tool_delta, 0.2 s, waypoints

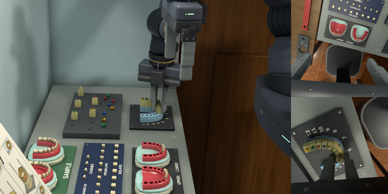R 57 538 1170, -1 100 -1, 95 0 -30, 17. L 73 305 867, 0 100 0, -19 0 98, 110. Base. Camera 580, 2 40 92, 100 -4 0

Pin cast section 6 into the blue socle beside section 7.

R500499502500500500507 L500500500 B500500500
